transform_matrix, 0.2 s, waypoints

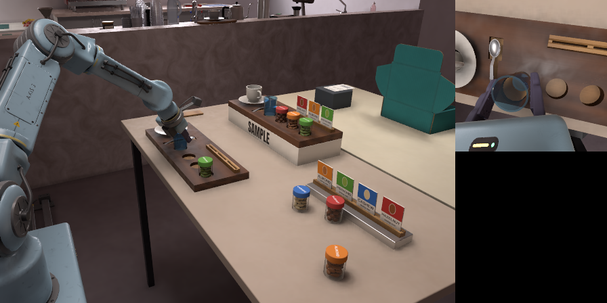R 570 445 63, 50 19 -85, 36 -93 0, 54. Base. Camera 178 -633 542, 40 81 -42, 89 -45 0
matrix: 0.791 0.356 0.498 0.570 0.300 -0.934 0.192 0.445 0.534 -0.003 -0.846 0.063; gripper: 0.054
base: 0.000 0.000 0.000

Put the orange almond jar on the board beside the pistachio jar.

matrix: 0.790 0.357 0.498 0.571 0.300 -0.934 0.192 0.443 0.534 -0.003 -0.846 0.084
